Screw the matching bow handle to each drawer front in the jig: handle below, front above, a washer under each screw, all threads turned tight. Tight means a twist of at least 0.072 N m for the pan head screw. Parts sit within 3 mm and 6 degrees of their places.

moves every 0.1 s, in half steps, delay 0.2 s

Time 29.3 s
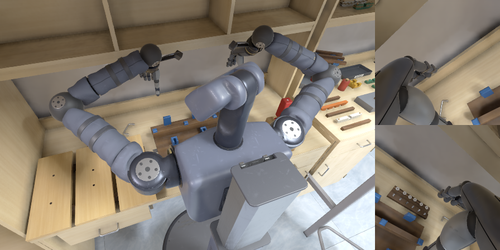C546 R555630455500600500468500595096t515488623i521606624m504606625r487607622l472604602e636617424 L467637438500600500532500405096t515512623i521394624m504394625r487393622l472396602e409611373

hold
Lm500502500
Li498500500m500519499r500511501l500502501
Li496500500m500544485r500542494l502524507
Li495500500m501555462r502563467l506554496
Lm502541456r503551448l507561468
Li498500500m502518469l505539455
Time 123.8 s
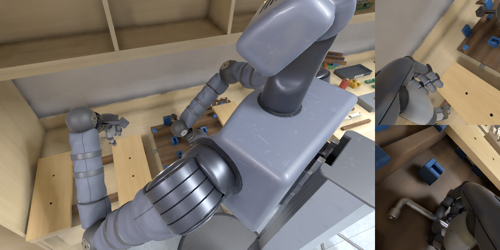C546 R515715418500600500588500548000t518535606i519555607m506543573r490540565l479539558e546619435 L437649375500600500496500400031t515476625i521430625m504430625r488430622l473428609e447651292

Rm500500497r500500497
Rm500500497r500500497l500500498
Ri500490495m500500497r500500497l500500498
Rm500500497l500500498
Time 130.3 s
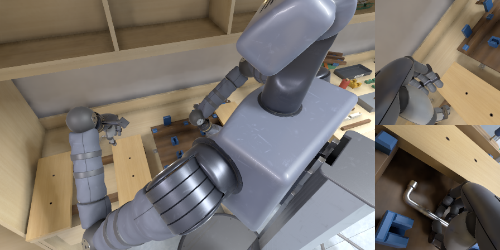C546 R538715425500600500599500515000t518536607i519558608m506543574r490540566l479539559e567617444 L437649375500600500496500400031t515476625i521430625m504430625r488430622l473428609e447651292

Rm500500497r500500497l501501497
Rm500500497r500500497
Rm500500497l500500498
Rm500500497r500500497l500500498
Rm500500497l500500498
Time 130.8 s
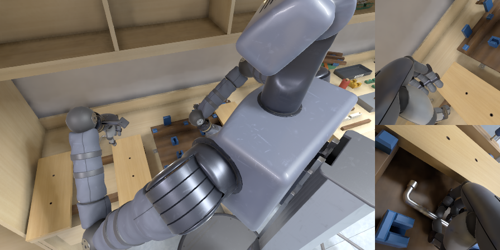C546 R538715425500600500599500515000t518537605i519557607m507543569r490540561l479540555e567617444 L437649375500600500496500400031t515476625i521430625m504430625r488430622l473428609e447651292

R501490498
R501478498m500500497r500501498l500501498
R500462500
R498450499
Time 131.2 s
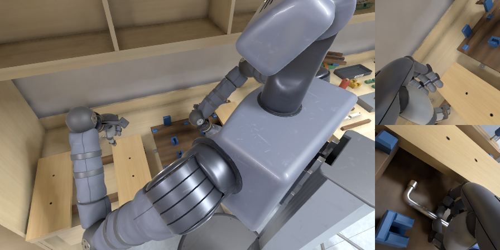C546 R538714425500600500599500515000t518537605i519557607m507543566r490540559l479540553e567616444 L437649375500600500496500400031t515476625i521430625m504430625r488430622l473428609e447651292

R490448497500498500500i501493497m500501499r499501499l500501499
R481452494500494500500
R462470487500486500500
R447488482500480500500m500501499r500501499
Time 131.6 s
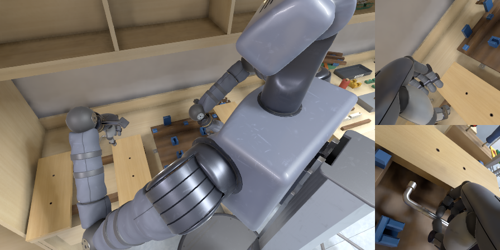C546 R538705425500600500599500516000t518537605i519557607m507544564r490541557l478541551e569611446 L437649375500600500496500400031t515476625i521430625m504430625r488430622l473428609e447651292

R443500481500480500500
R445506482500482500500
R454512485500488500500
R464514487
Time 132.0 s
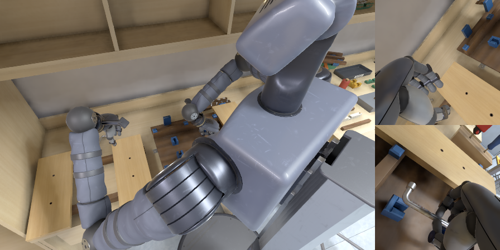C546 R528701422500600500596500527000t518537605i519556608m507545563r490542556l478542551e560610444 L437649375500600500496500400031t515476625i521430625m504430625r488430622l473428609e447651292

R481510492
hold
R500500500
hold
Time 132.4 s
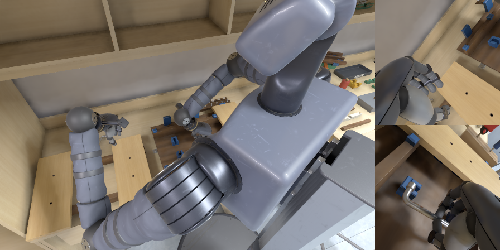C546 R520704419500600500595500533000t518537605i519556608m507545563r490542556l478542551e553613441 L437649375500600500496500400031t515476625i521430625m504430625r488430622l473428609e447651292

R500500500
R500510500
R502518501t501506498i501494497r500501500
R502522501
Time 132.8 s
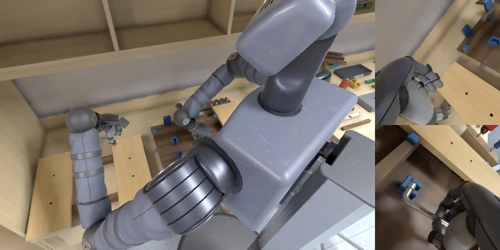C546 R520704419500600500595500532000t518537605i519556608m507545563r490542556l478542551e553613441 L437649375500600500496500400031t515476625i521430625m504430625r488430622l473428609e447651292

R502520501t501505498
R500520500i501495497
R500518500
R502518501
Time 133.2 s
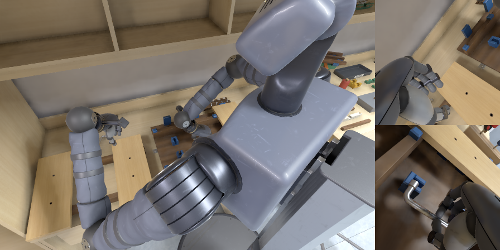C546 R520709419500600500595500532000t519537606i519556608m507545563r490543556l478542551e552616439 L437649375500600500496500400031t515476625i521430625m504430625r488430622l473428609e447651292

R504516501
hold
hold
hold
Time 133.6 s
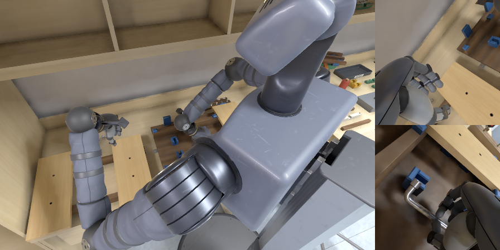C546 R520712419500600500595500533000t519536607i519556607m507545563r490543556l478542551e552618438 L437649375500600500496500400031t515476625i521430625m504430625r488430622l473428609e447651292

hold
hold
R502498501
hold
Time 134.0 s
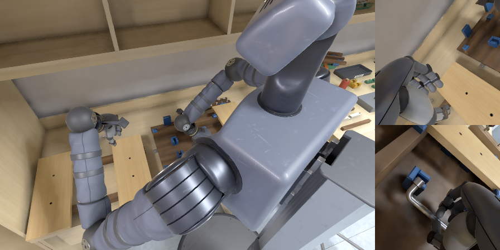C546 R521712419500600500595500532000t519536607i519556607m507545563r490543556l478542551e552618438 L437649375500600500496500400031t515476625i521430625m504430625r488430622l473428609e447651292

hold
hold
R506500502
R510500503501500498500
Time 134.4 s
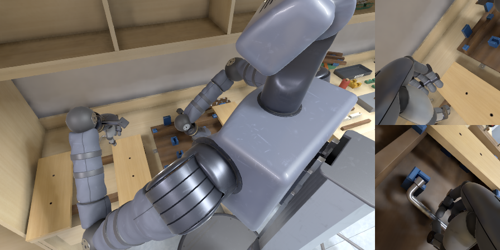C546 R521712419500600500595500532000t519536607i519556607m507545563r490543556l478542551e552618439 L437649375500600500496500400031t515476625i521430625m504430625r488430622l473428609e447651292

R512500503
R512500501
hold
R504498501t499507496i500497499
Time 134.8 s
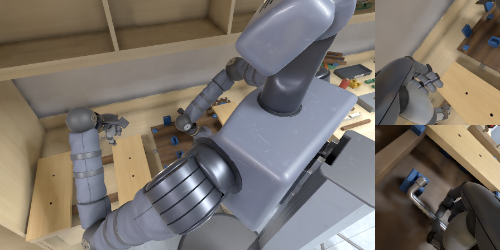C546 R522712420500600500595500532000t520535607i519555607m507545563r490543556l478542551e553618439 L437649375500600500496500400031t515476625i521430625m504430625r488430622l473428609e447651292

R502488501
R502478501501500498500
R500474500504500493500t500508495
R501474498506500487500
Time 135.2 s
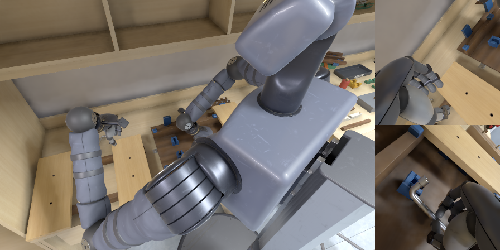C546 R523711420501600500595499532000t519536607i519556608m507545562r490543556l478542551e554617439 L437649375500600500496500400031t515476625i521430625m504430625r488430622l473428609e447651292

R502470501506500479500i501495498
R506468502508500471500
R513476506511500470500
R523486507511500470500
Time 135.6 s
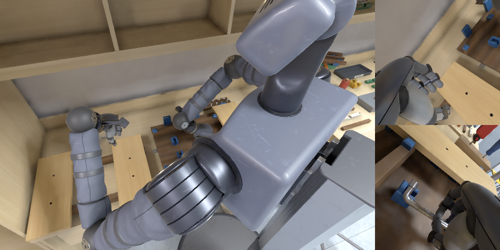C546 R524705420513599504594487532000t519537606i518557609m507545562r490543556l478542551e551615439 L437649375500600500496500400031t515476625i521430625m504430625r488430622l473428609e447651292

R529496508510500474500t500507497i501493496
R527500508506500479500
R515500504503500488500
hold
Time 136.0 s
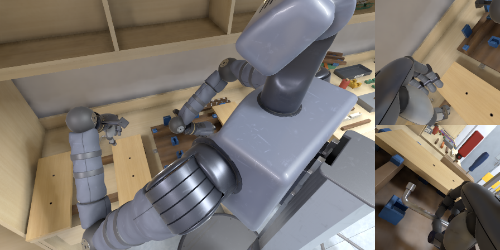C546 R530702422532594511589466530000t518537606i518557609m507545563r490543556l478542551e545617435 L437649375500600500496500400031t515476625i521430625m504430625r488430622l473428609e447651292

R500500500
hold
hold
R498506499499500504500
R496512499498500506500
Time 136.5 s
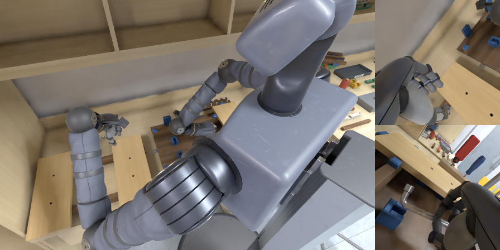C546 R531702423535593512588462530000t518537606i518557609m507545562r490543556l478542551e544618435 L437649375500600500496500400031t515476625i521430625m504430625r488430622l473428609e447651292

R498516499498500508500
R498516499498500508500
R500514500498500508500
R500512500498502508500
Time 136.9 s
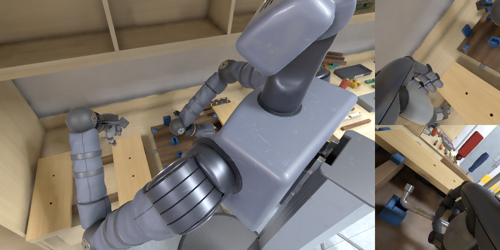C546 R530704423532594511589466530000t518537606i518557609m507545562r490543556l478542551e545618435 L437649375500600500496500400031t515476625i521430625m504430625r488430622l473428609e447651292

R502512501498500506500
R502512501498500506500t502506497
R500508500
R500504500
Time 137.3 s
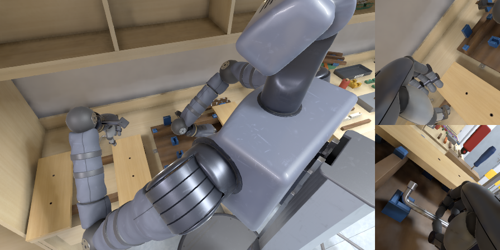C546 R530708423527596510591471531000t518537606i518557609m507545562r490543556l478542551e547619435 L437649375500600500496500400031t515476625i521430625m504430625r488430622l473428609e447651292

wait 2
R500504500
R502506501498500499500t501504498i501495497
Rt500501499i500498499
Rt500499500i500501500
Rt500497501i500502501
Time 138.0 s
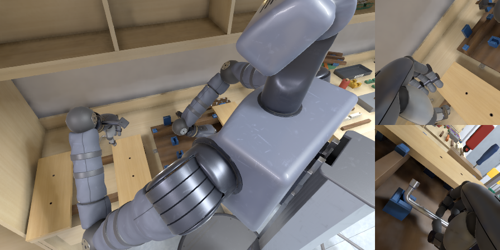C546 R530708423526596509591472531000t519537606i518557608m507545562r490543556l478542551e547619435 L437649375500600500496500400031t515476625i521430625m504430625r488430622l473428609e447651292

Rt500496501i499504501
Rt500495500i499504500
Rt499495500i499505499m500499505r500498503l500499504
Rt499497500m500498507r500497504l500499503
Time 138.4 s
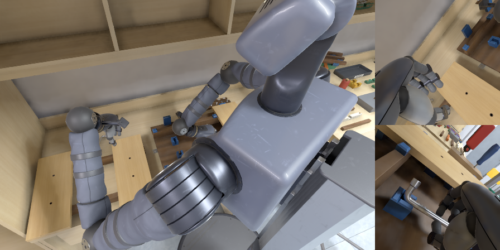C546 R530709423526596509591472531003t519535606i518559608m507545562r490543556l478542551e547620435 L437649375500600500496500400031t515476625i521430625m504430625r488430622l473428609e447651292

R500500500499500502500t499499501m500499508r500498506l501498506
R500500500497500512500m500500506l500499503
R502500501494500521500m500500505l500500503
R504498501490500528500i500499500r500500502l500500502
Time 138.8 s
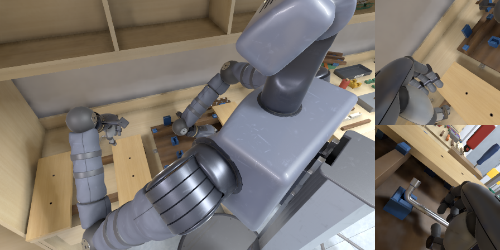C546 R530709423526596508591473531008t518530606i518564608m507543569r490540560l478540555e547620435 L437649375500600500496500400031t515476625i521430625m504430625r488430622l473428609e447651292

R504498501489500532500r500500502
R502500501488500534500r500500502
R502502501487500536500r500500502l501500501e561474528
R501500502487500536500
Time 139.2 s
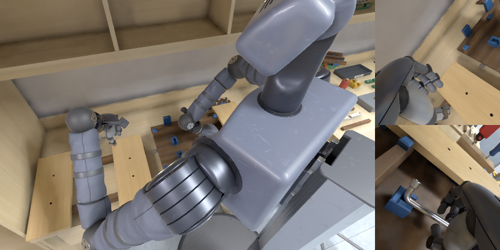C546 R530709422507600502594493532008t517530607i518564608m507543574r490540564l478540558e556616441 L437649375500600500496500400031t515476625i521430625m504430625r488430622l473428609e447651292

R504500501488500534500
R504502501488500534500
R504502501488500534500
R502500501491500531500
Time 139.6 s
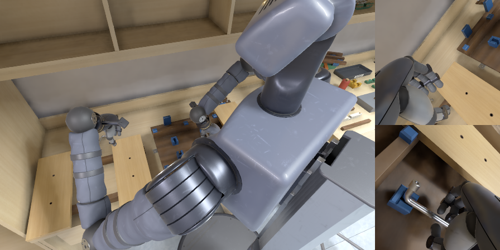C546 R529709422482598493593520531008t517531607i518564608m507543574r490540566l479539559e570611446 L437649375500600500496500400031t515476625i521430625m504430625r488430622l473428609e447652292

R502500501493500525500
hold
R500500500499500504500
hold
